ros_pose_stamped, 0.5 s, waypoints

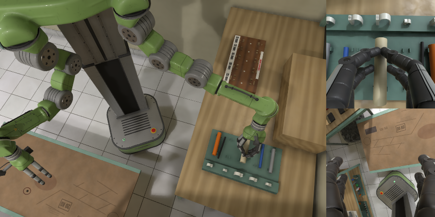R 420 -421 137, 30 -2 -95, -72 -66 -21, 126, tips 18 -74 147, 18 74 147, -18 74 147, -18 -74 147. L 616 523 65, 46 -33 -82, -59 -80 -1, 0, tips 18 6 147, 18 -7 146, -18 -18 147, -18 19 147. Base. Camera 740 152 1094, -41 6 -91, 29 95 -7
right_pose: {position: {x: 0.4199, y: -0.4208, z: 0.1371}, orientation: {x: -0.899, y: 0.411, z: -0.143, w: 0.051}}
right_gripper: {position: 0.1261}
right_thumb: {thumb_x: 0.0184, thumb_y: -0.0738, thumb_z: 0.1467}
right_index: {index_x: 0.0184, index_y: 0.0737, index_z: 0.1467}
right_middle: {middle_x: -0.0184, middle_y: 0.0736, middle_z: 0.1467}
right_ring: {ring_x: -0.0184, ring_y: -0.0736, ring_z: 0.1467}
left_pose: {position: {x: 0.6161, y: 0.5227, z: 0.0654}, orientation: {x: 0.906, y: -0.300, z: 0.286, w: 0.090}}
left_gripper: {position: 0.0000}
left_thumb: {thumb_x: 0.0184, thumb_y: 0.0057, thumb_z: 0.1466}
left_index: {index_x: 0.0184, index_y: -0.0069, index_z: 0.1465}
left_middle: {middle_x: -0.0184, middle_y: -0.0183, middle_z: 0.1468}
left_ring: {ring_x: -0.0184, ring_y: 0.0188, ring_z: 0.1467}
base: {forward: 0.0000, left: 0.0000, turn_left: 0.000}

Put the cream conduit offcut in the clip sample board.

right_pose: {position: {x: 0.4199, y: -0.4208, z: 0.1371}, orientation: {x: -0.899, y: 0.411, z: -0.143, w: 0.052}}
left_pose: {position: {x: 0.6136, y: 0.5244, z: 0.0905}, orientation: {x: 0.908, y: -0.292, z: 0.286, w: 0.090}}
left_thumb: {thumb_x: 0.0184, thumb_y: 0.0037, thumb_z: 0.1446}
left_index: {index_x: 0.0184, index_y: -0.0029, index_z: 0.1445}
left_middle: {middle_x: -0.0184, middle_y: -0.0127, middle_z: 0.1451}
left_ring: {ring_x: -0.0184, ring_y: 0.0131, ring_z: 0.1452}
base: {forward: -0.0001, left: 0.0000, turn_left: 0.000}
